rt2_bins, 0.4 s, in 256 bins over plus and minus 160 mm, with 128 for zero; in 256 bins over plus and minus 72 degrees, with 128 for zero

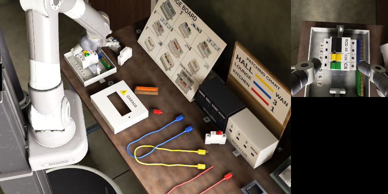R 228 451 108, -16 44 -88, 94 35 1, 64, tips 0 -45 176, 30 122 160, 0 43 178, -30 124 157. Camera 188 -936 1521, 13 60 -79, 98 -20 0

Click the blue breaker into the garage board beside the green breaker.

0 143 138 140 126 127 155 137 128 128 128 128 129 127 128 128 128 128 128 128
